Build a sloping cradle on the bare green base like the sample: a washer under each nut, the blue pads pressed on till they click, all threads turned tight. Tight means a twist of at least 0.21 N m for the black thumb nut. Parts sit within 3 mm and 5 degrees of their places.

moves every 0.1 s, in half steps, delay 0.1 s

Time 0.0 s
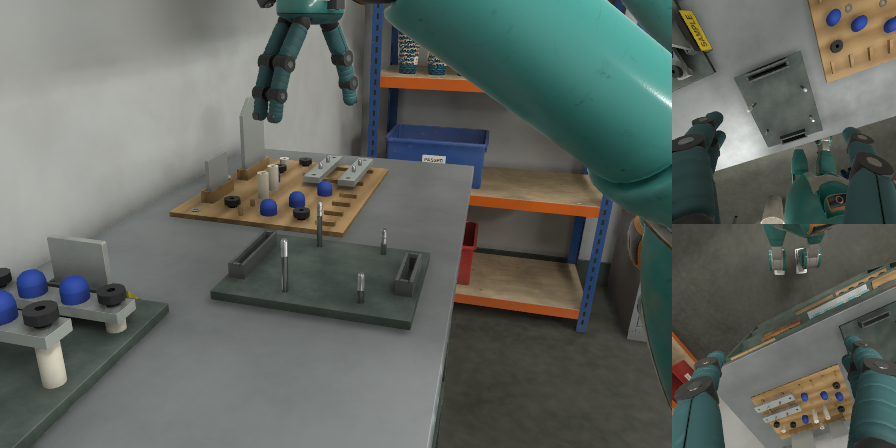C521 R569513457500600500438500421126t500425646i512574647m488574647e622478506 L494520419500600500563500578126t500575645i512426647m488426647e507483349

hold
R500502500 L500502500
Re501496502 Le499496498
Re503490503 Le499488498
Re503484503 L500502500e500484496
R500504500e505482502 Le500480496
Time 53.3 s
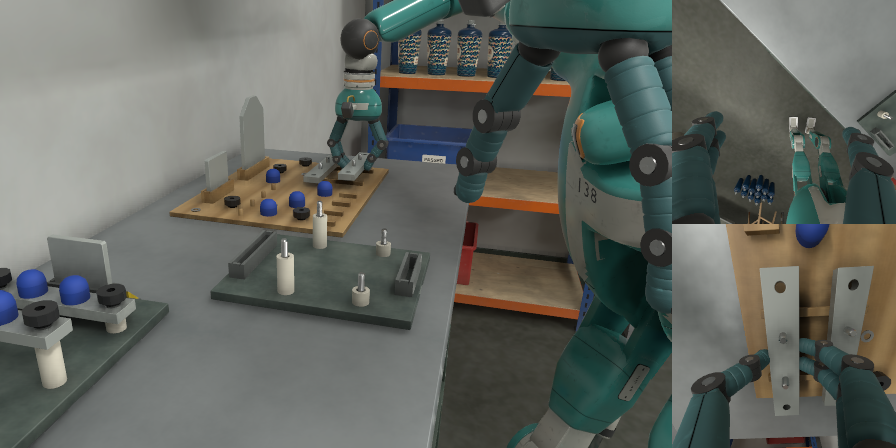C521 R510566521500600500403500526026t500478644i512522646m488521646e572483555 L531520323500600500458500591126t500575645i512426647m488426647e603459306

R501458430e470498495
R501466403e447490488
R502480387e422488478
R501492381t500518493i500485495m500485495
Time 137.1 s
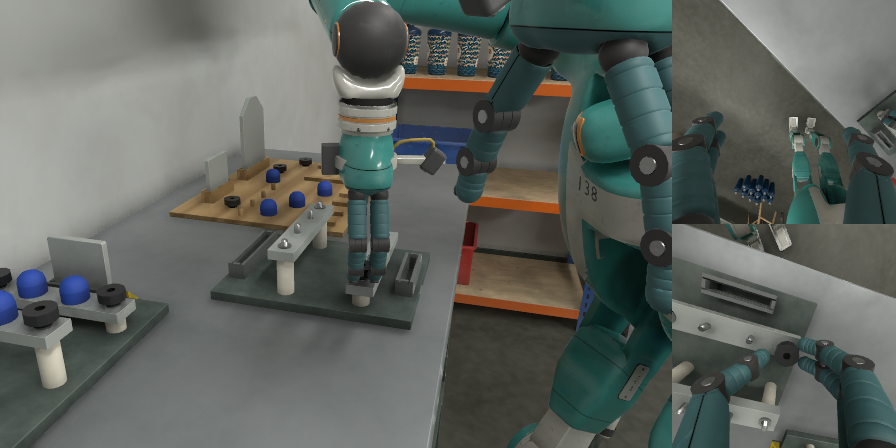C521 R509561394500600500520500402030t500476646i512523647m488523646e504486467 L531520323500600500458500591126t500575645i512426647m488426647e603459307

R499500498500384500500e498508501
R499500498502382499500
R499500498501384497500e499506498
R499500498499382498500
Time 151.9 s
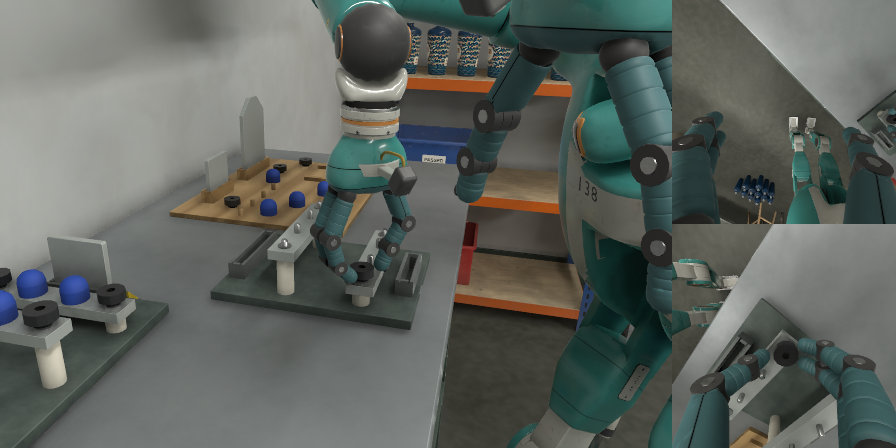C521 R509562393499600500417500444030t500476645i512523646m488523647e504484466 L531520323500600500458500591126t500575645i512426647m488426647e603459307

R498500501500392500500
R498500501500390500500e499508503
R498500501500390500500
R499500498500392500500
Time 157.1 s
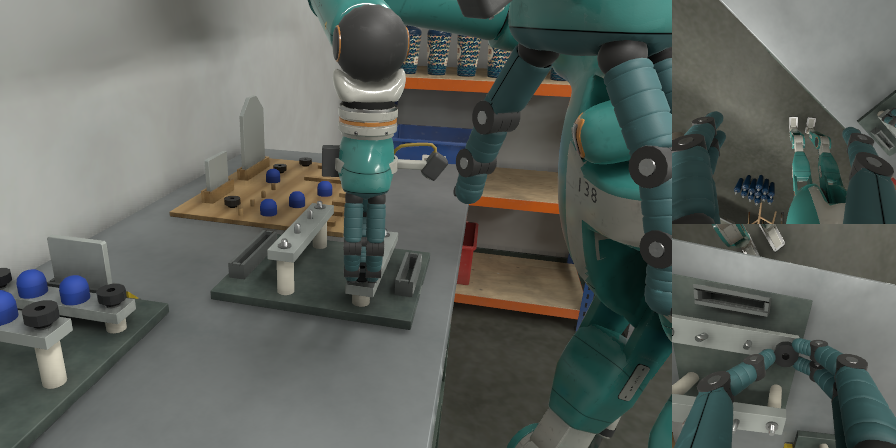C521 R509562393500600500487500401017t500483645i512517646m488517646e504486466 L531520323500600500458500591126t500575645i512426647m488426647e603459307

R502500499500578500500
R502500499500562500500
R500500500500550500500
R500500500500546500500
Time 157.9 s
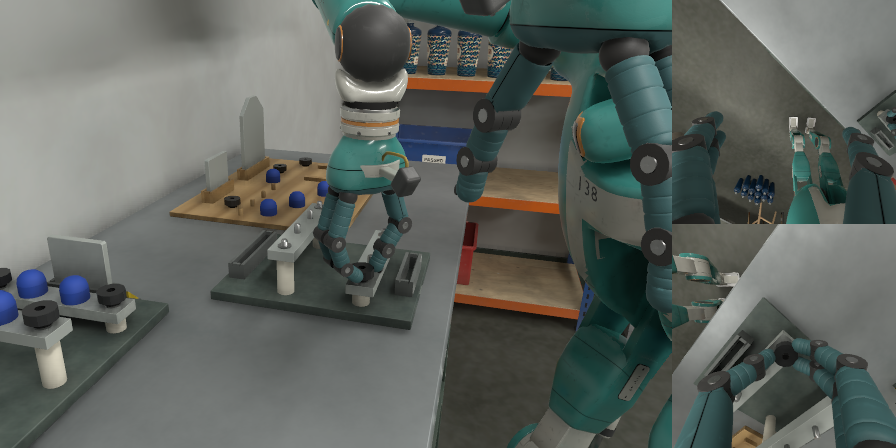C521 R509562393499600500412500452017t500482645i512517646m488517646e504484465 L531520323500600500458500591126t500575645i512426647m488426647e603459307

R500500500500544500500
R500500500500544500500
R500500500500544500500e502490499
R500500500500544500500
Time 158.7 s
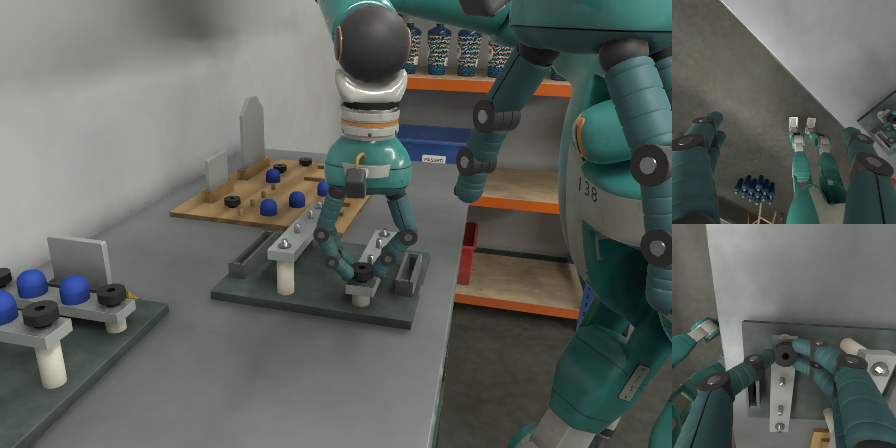C521 R509562393500600500402500519017t500482645i512517646m488517646e505482465 L531520323500600500458500591126t500575645i512426647m488426647e603459307

R500500500500544500500
R500500500500546500500e503490496
R500500500500544500500
R500500500500532500500
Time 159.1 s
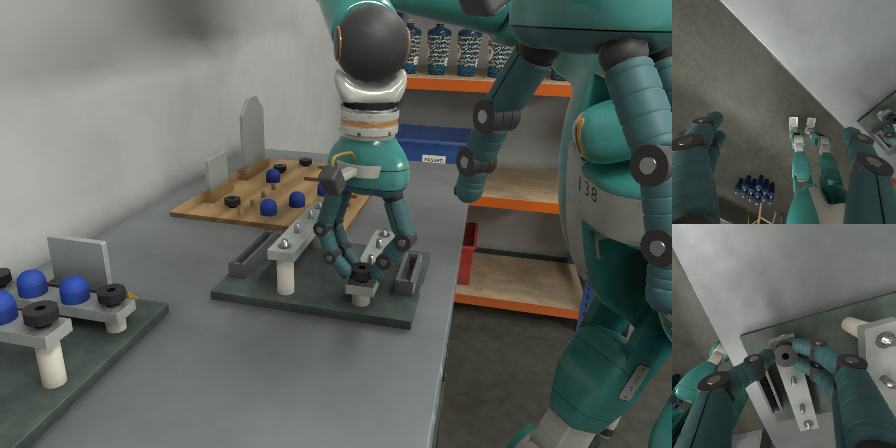C521 R509562392500600500414500550017t500482645i512517646m488517646e505481464 L531520323500600500458500591126t500575645i512426647m488426647e603459307

R500500500500520500500
R500500500500516500500
R500500500500516500500
R500500500500516500500
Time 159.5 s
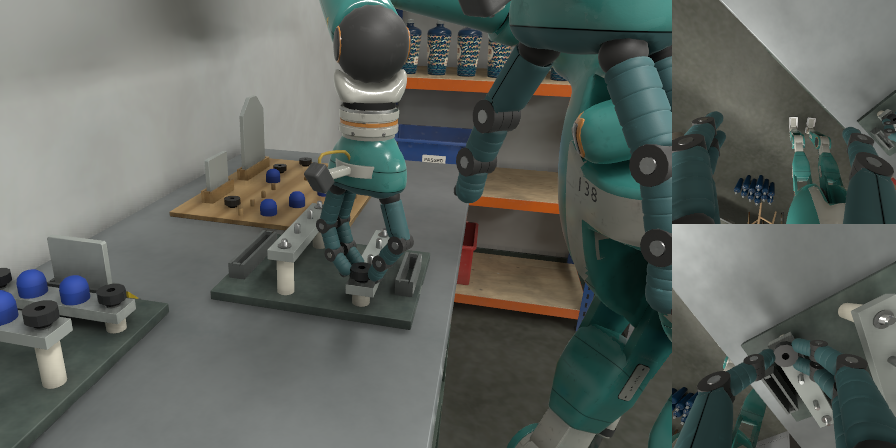C521 R509562392500600500424500565017t500482645i512517646m488517646e505480464 L531520323500600500458500591126t500575645i512426647m488426647e603459307

R500500500500516500500
R500500500500500500500
hold
hold
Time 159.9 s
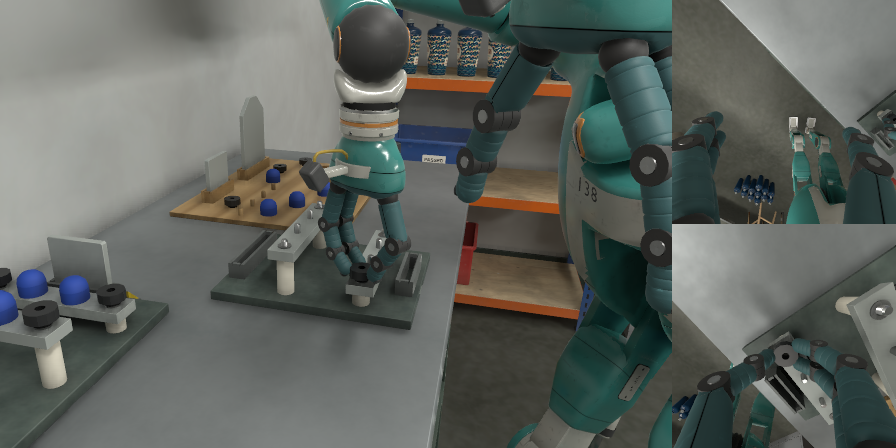C521 R509562392500600500429500570017t500482645i512517646m488517646e505480464 L531520323500600500458500591126t500575645i512426647m488426647e603459307

hold
hold
R500500500500504500500
R500500500500522500500
R500500500500540500500
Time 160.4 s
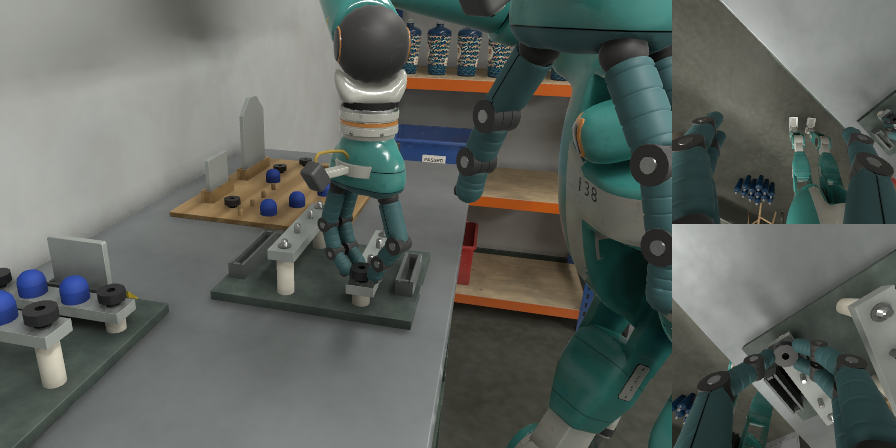C521 R509562392500600500430500571017t500482645i512517646m488517646e505481464 L531520323500600500458500591126t500575645i512426647m488426647e603459307

R500500500500542500500
R500500500500534500500
R500500500500520500500
hold
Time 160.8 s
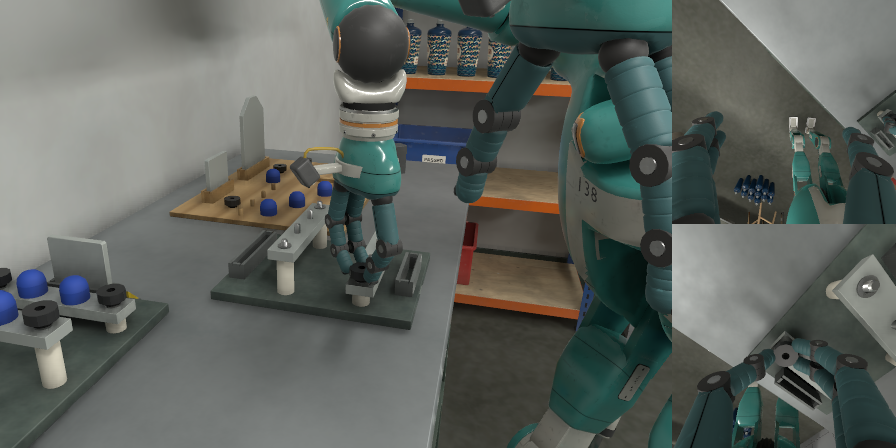C521 R509562392500600500451500587017t500482645i512517646m488517646e505480463 L531520323500600500458500591126t500575645i512426647m488426647e603459307

hold
Rt500517493i500487495m500485495
R500498500t500506498i500495499m500495499
R500496500t500499500i500501500m500501500
R500490500t500498500i500502500m500502500
R500474500t500497500i500503500m500503500
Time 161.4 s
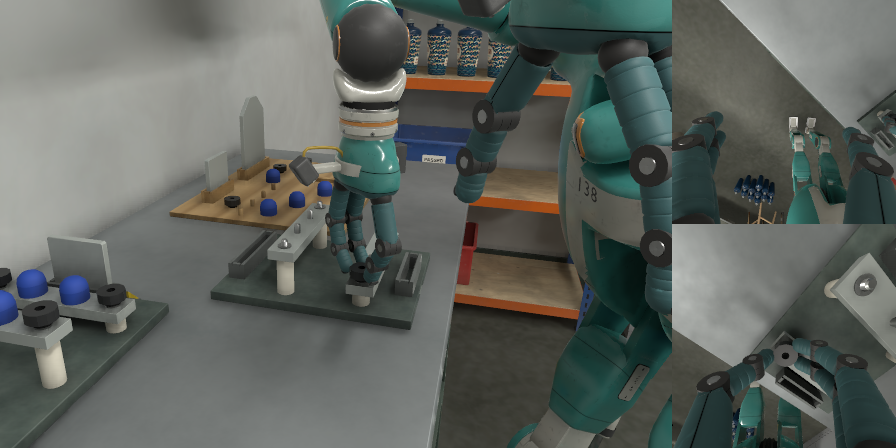C521 R509562392500600501452500588021t500480645i512518647m488519647e505480463 L531520323500600500458500591126t500575645i512426647m488426647e603459307

R500460504500498500500t500497499i500504499m500503499
R495456527500480500500t500495500i500506500m500506500e503474532
R489460555500460500500t500495500e502474557
R481470583500442500500e501484587
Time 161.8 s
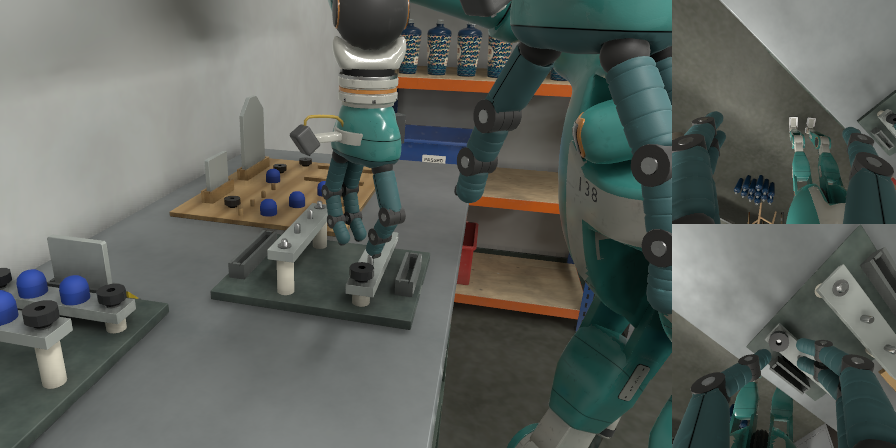C521 R508553396500600500443500582029t500476645i512522646m488523647e506476467 L531520323500600500458500591126t500575645i512426647m488426647e603459307

R479480602499432498500i500502500e503494606
R476492613501426497500e509502612
R474498614502424499500e517506610
R467498613500424500500
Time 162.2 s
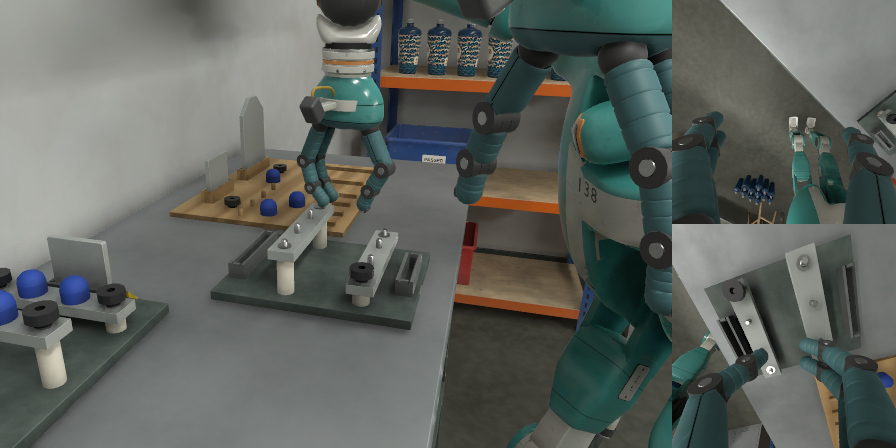C521 R503550419500600500410500543034t500474645i512525646m488525647e507474489 L531520323500600500458500591126t500575645i512426647m488426647e603459307

R459498610500422500500
R450502605502422499500
R439502602502422499500
R429502596500422500500
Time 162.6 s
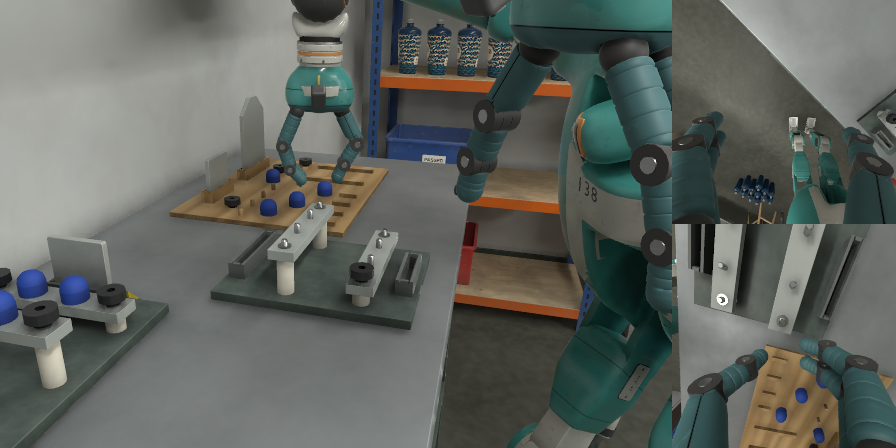C521 R493549443500600500401500485034t500474645i512525646m488525647e514477512 L531520323500600500458500591126t500575645i512426647m488426647e603459307

R423500587500422500500e522504540
R416502582502422499500e513502522
R410504576500422500500
R413514572500424500500
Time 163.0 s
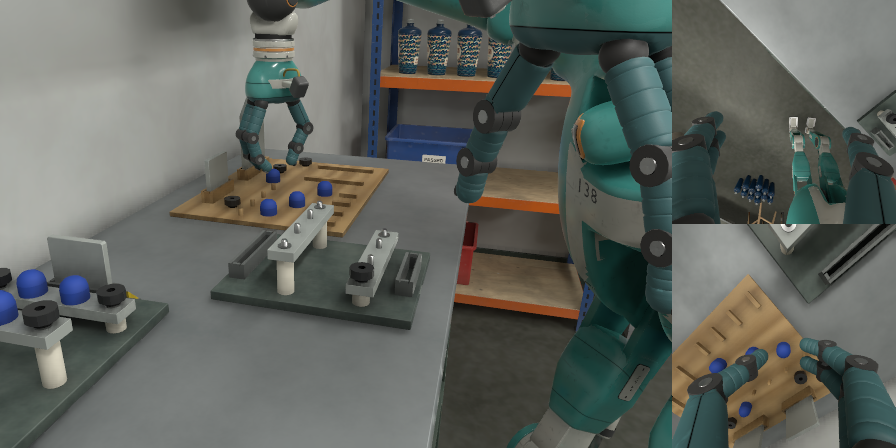C521 R475550462500600500426500433034t500474645i512525646m488525647e519478522 L531520323500600500458500591126t500575645i512426647m488426647e603459306

R423526565500432500500
R439538548501454502500
R458546532501476502500
R478544518501490502500
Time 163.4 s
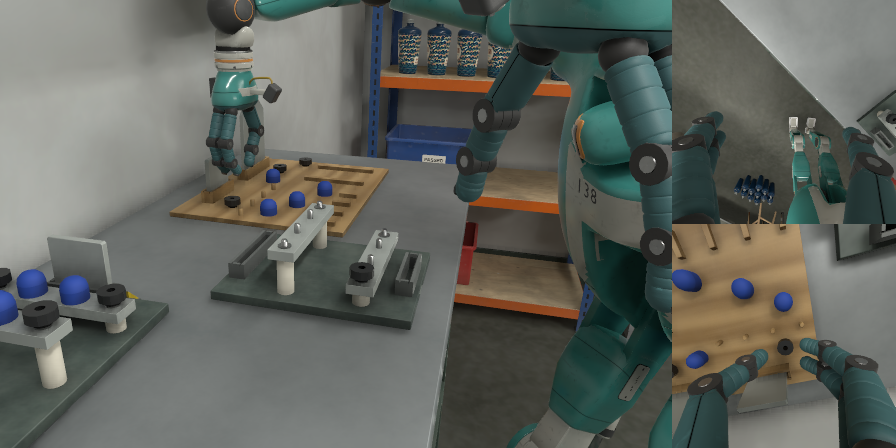C521 R459556475501600499459500409034t500474645i512525646m488525647e517483521 L531520323500600500458500591126t500575645i512426647m488426647e603459306

R490536507501496502500
R496520502
hold
hold
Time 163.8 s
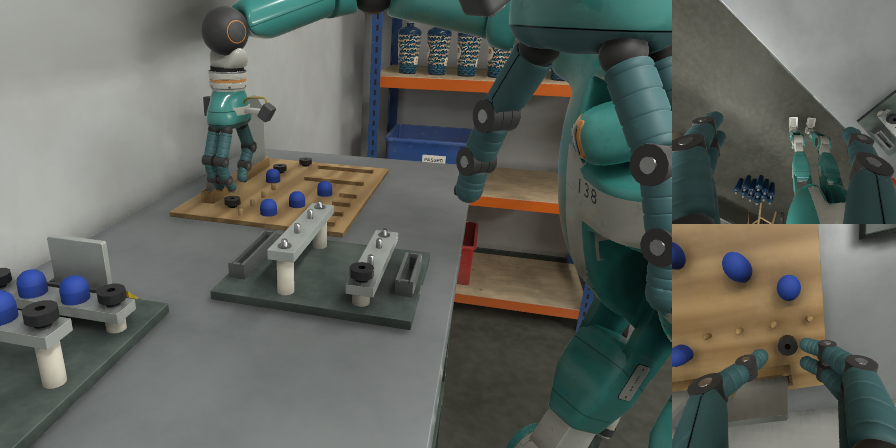C521 R457563477500600500462500408034t500474645i512525646m488525647e516486520 L531520323500600500458500591126t500575645i512426647m488426647e603459306

R499510498
R496520497
R496528497
R497528499
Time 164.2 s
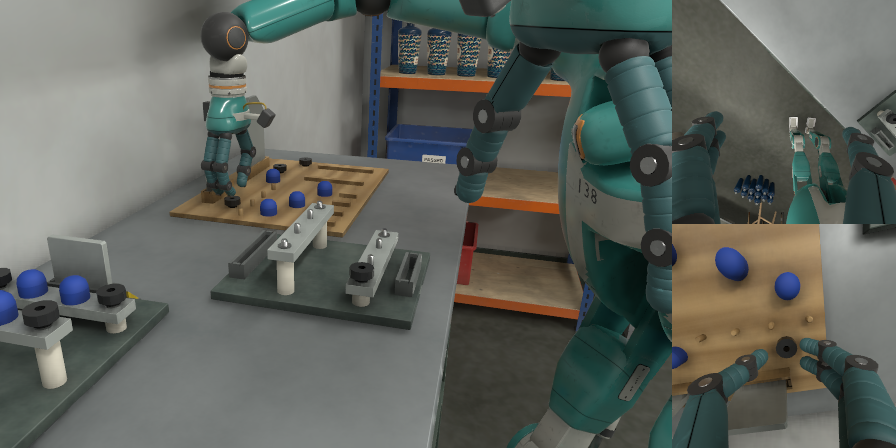C521 R457566476500600500462500408034t500474645i512525646m488525647e515487520 L531520323500600500458500591126t500575645i512426647m488426647e603459306

R500526500
R500518500
R500510500
hold
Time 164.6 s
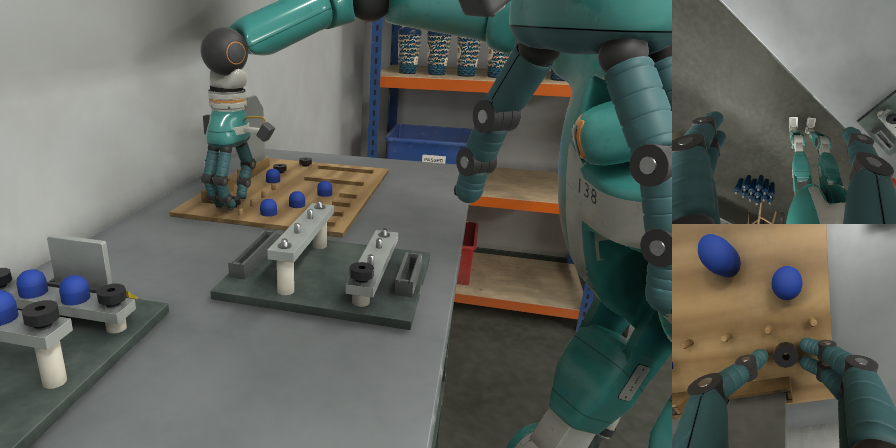C521 R457571476500600500462500408034t500474645i512525646m488525647e514489519 L531520323500600500458500591126t500575645i512426647m488426647e603459306

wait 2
Rt500508500i500492500m500494499
Rt500511500i500489500
hold
Rt500504500i500495500m500495500
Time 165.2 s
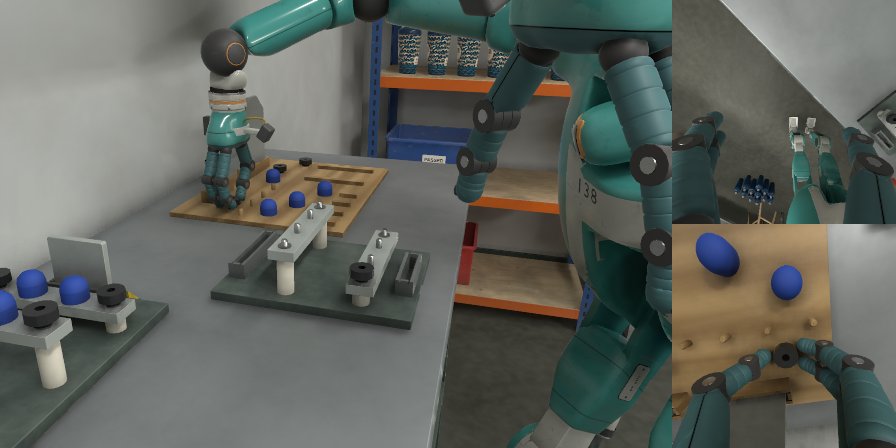C521 R457571476500600500462500408025t500479645i512520646m488522646e514489519 L531520323500600500458500591126t500575645i512426647m488426647e603459306

Rt500503499i500497499m500498500
Rt500511495i500491496m500492497
Rt500519491i500485494m500487495
Rt500521490i500484493m500485494
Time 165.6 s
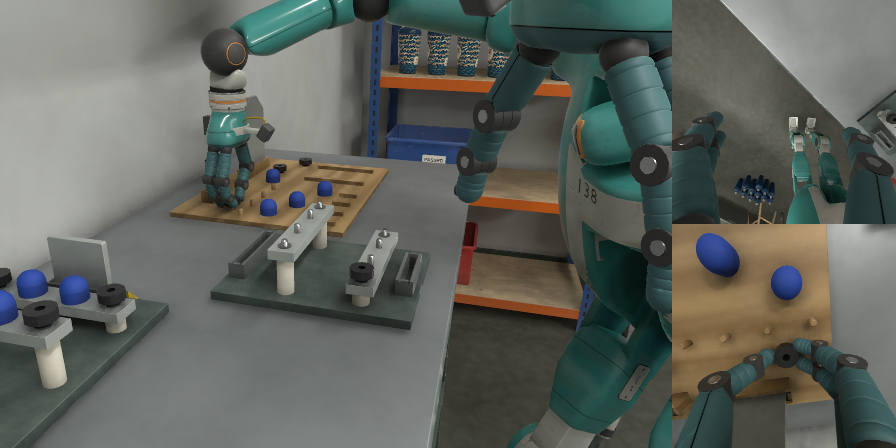C521 R457571476500600500462500408020t500482646i512518647m488520647e514489519 L531520323500600500458500591126t500575645i512426647m488426647e603459306

R500490500t500518492i500485494m500487495e501488497
R500470500t500514495i500488496m500490497
R501452497500486500500
R503446496502462499500
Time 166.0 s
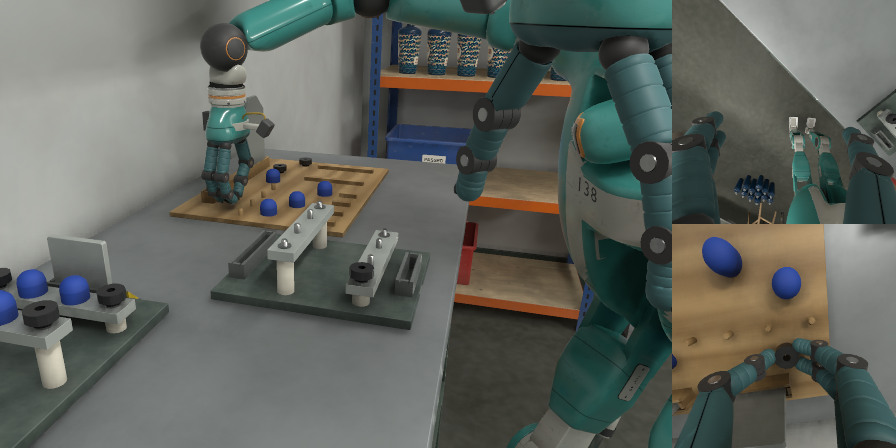C521 R456567476500600500462500408018t500483645i512517646m488519646e515487519 L531520323500600500458500591126t500575645i512426647m488426647e604459307

R505438487500440500500
R509430473499424498500
R516442456499418498500t500515494m500489497
R525464434500412500500t500517493i500486495m500487496e489488479
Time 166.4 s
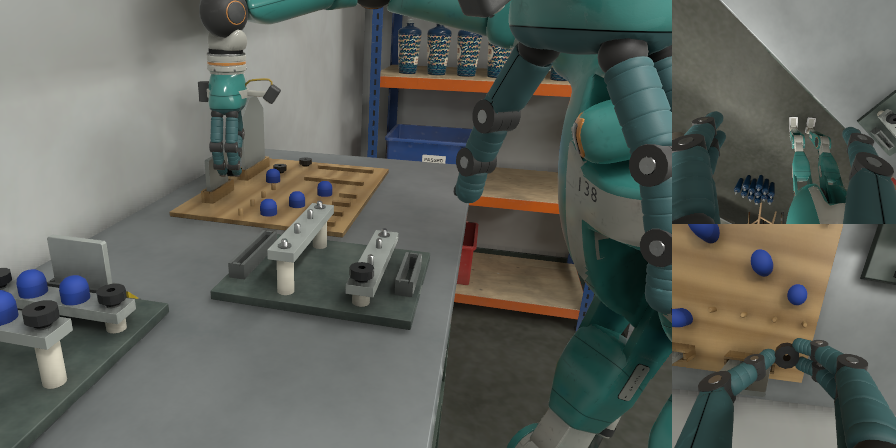C521 R458554473500600500502500400018t500483645i512517646m488519646e516483519 L531520323500600500458500591126t500575645i512426647m488426647e603459307

R531486422502412499500t500519492i500484494m500486495e486492471
R532494415499412498500t500514495i500488496m500490497e479498461
R530498416499412498500e480498461
R532502415500412500500
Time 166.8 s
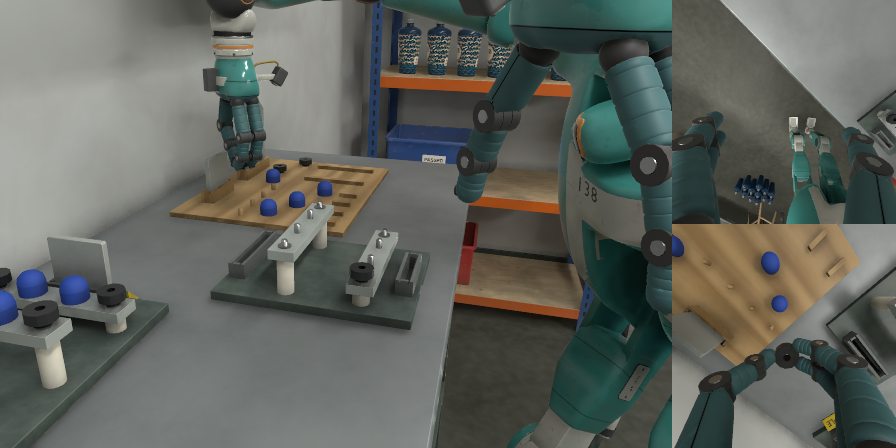C521 R464549457500600500564500423018t500483645i512517646m488519646e513482513 L531520323500600500458500591126t500575645i512426647m488426647e603459307

R530500416500414500500t500514494
R531500418499412498500
R532500415499410498500
R532502417500412500500t500516493i500486495m500488496e482502442
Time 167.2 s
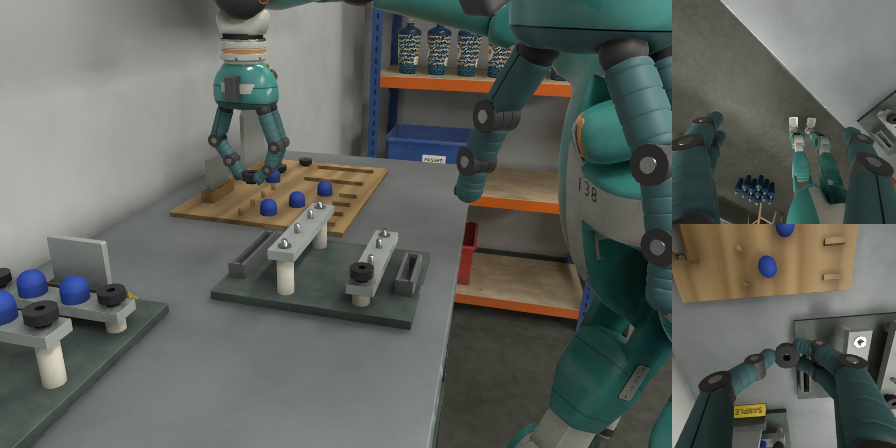C521 R471549438500600500598500481018t500483645i512517647m488519646e508483503 L531520323500600500458500591126t500575645i512426647m488426647e603459307

R532500415498412501500t500515494i500487495
R531500418497414499500t500517492i500485494m500487495
R532502420499414498500t500515494i500487495m500489496
R530500420500416500500e491506433
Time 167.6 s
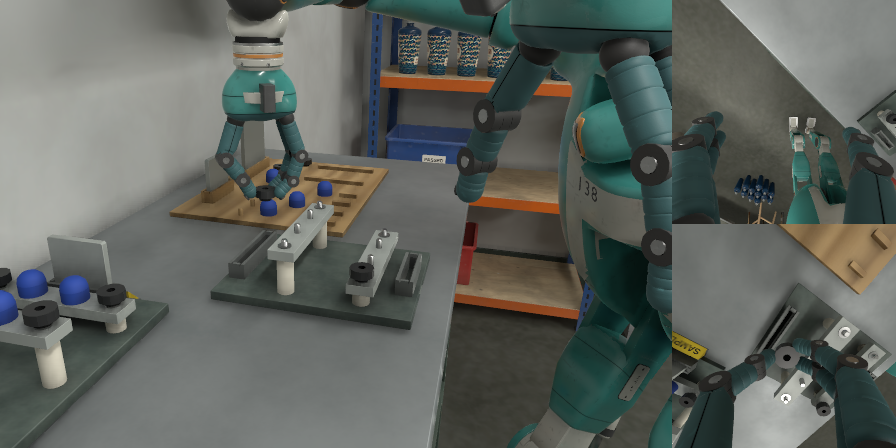C521 R478549420500600500589500546018t500483645i512517646m488519646e504485490 L531520323500600500458500591126t500575645i512426647m488426647e603459307

R525500429500426500500t500516493i500485495m500487496e495504440
R522500440500438500500t500515494i500486495m500488496e497504448
R519506453500456500500t500513495i500488496m500489497e499506458
R514506464498478501500
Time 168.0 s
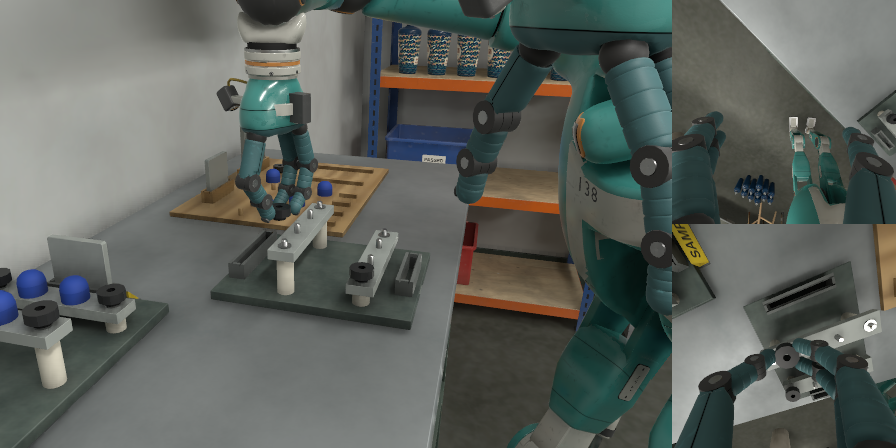C521 R484549404500600501550499587018t500483645i512517647m488519646e503486476 L531520323500600500458500591126t500575645i512426647m488426647e603459307

R508506476498492501500
hold
R501502497
hold
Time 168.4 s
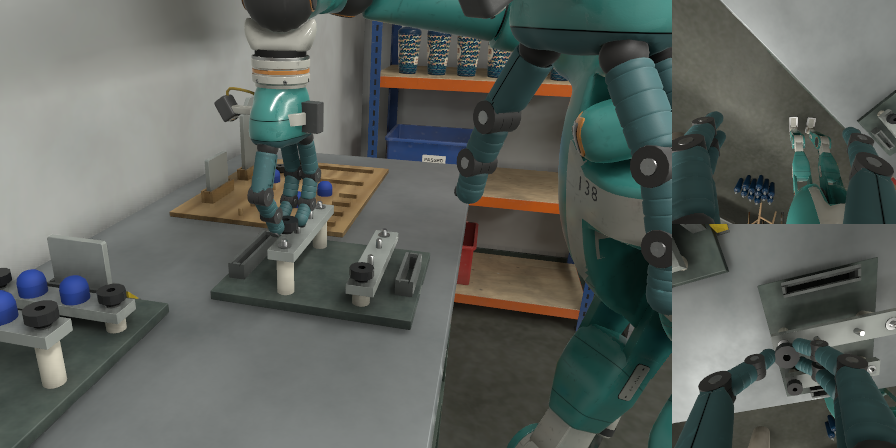C521 R486551399500600500541500591018t500483645i512517647m488519647e503487472 L531520323500600500458500591126t500575645i512426647m488426647e603459307

hold
R500502500499500498500
R497506499498500496500
R496508497496500497500
R498508496
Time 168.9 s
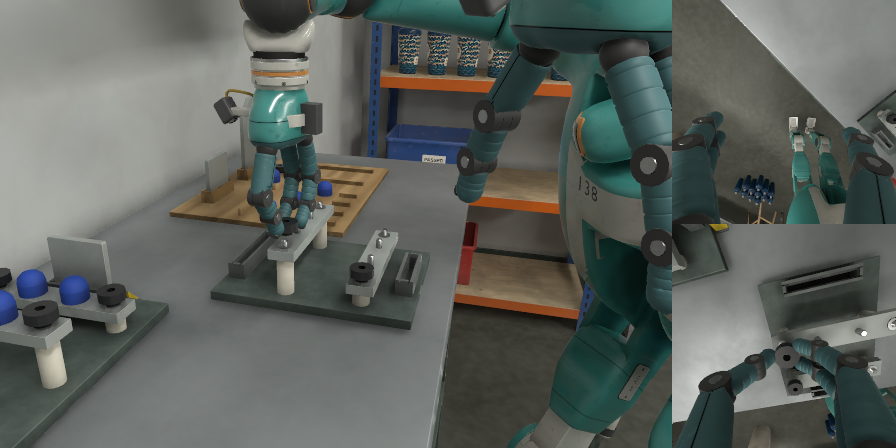C521 R486551398501600499541500591018t500483645i512517647m488519647e503488472 L531520323500600500458500591126t500575645i512426647m488426647e603459307

R499506498
R500506500
R500506500
R500506500
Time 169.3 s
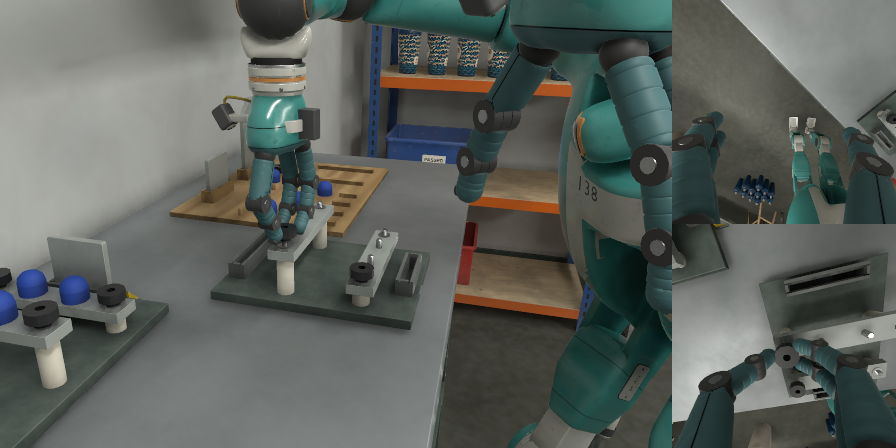C521 R486553398501600498541501591018t500483645i512517647m488519647e503489472 L531520323500600500458500591126t500575645i512426647m488426647e603459307

R500506500
R500506500
R500500500t500517493i500485495m500487495
Rt500518492i500485494m500486494
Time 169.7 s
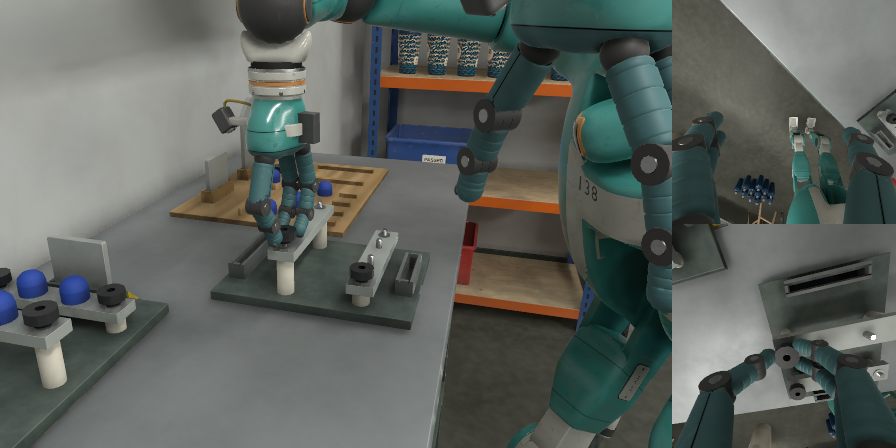C521 R486554398501600498541501591018t500483645i512517646m488519646e503489472 L531520323500600500458500591126t500575645i512426647m488426647e603459307

hold
hold
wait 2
R500500500500526500500t500516493i500487495m500488496
R500502500500558500500t500514494i500488496m500490497
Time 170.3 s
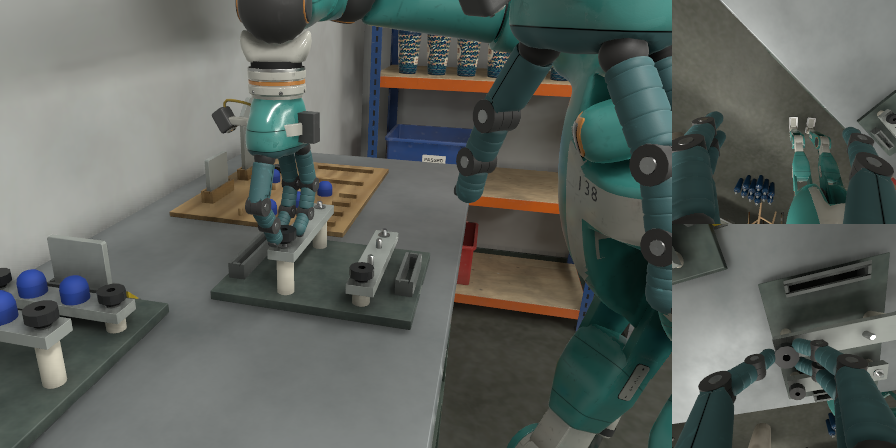C521 R486553398501600498541501591018t500483645i512517646m488519646e503489472 L531520323500600500458500591126t500575645i512426647m488426647e603459307

R500502500500586500500
R500502500500606500500t500515494m500489496e501490502
R501502502500614500500t500517493i500486495m500487496
R500502500500616500500t500519492i500484494m500485495
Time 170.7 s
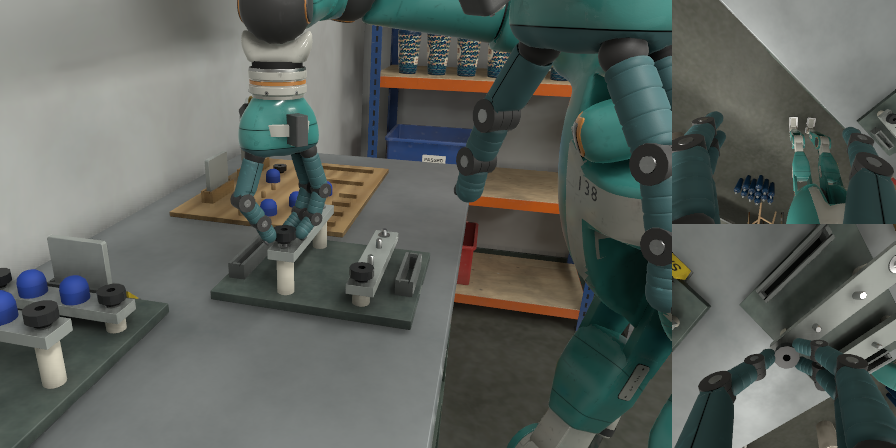C521 R486554398500600498586501552018t500483645i512517646m488519646e503488472 L531520323500600500458500591126t500575645i512426647m488426647e603459307

R500502500500616500500t500520491e503488496
R502502499501616502500i500483494
R502502499501616502500
R502502499500616500500e502490495
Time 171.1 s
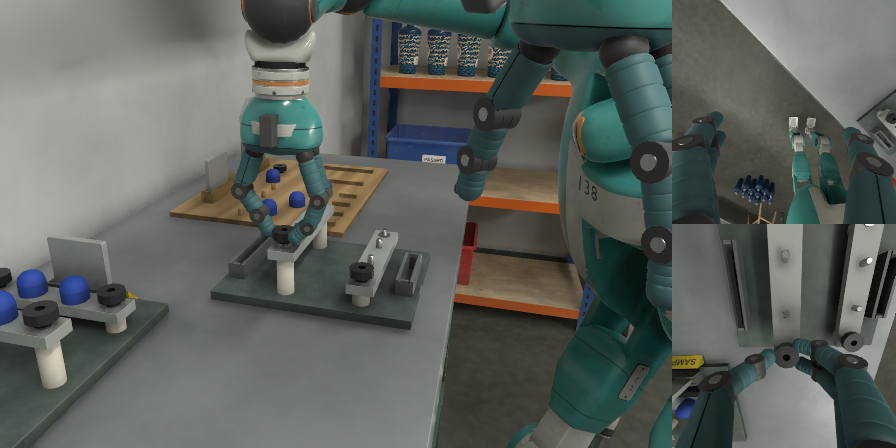C521 R486554399499600499594501467018t500483645i512517646m488519646e503486472 L531520324500600500458500591126t500575645i512426647m488426647e604458307

R501502497500618500500
R501502497500616500500
R501502497501616502500e503488492
R499502498501616502500
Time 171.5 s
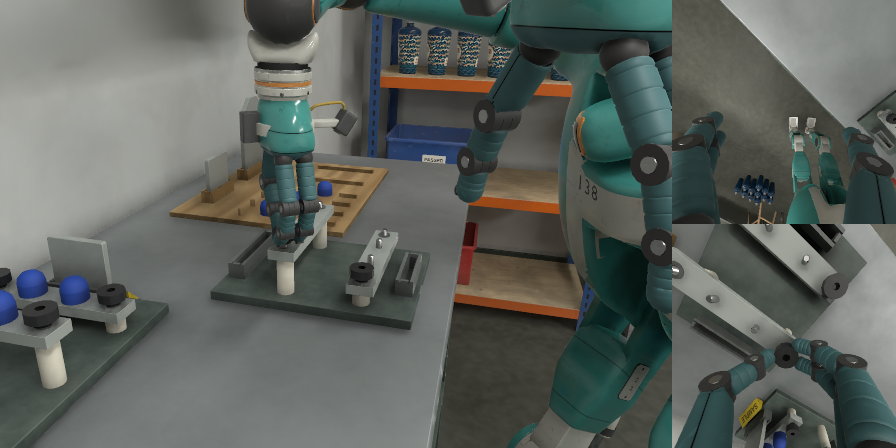C521 R486554399499600500534501406018t500483645i512517646m488518646e504484471 L531520323500600500458500591126t500575645i512426647m488426647e603459307

R499502498500618500500e503488492
R498502496500618500500
R498502496501616502500
R498502496501616502500e503490492
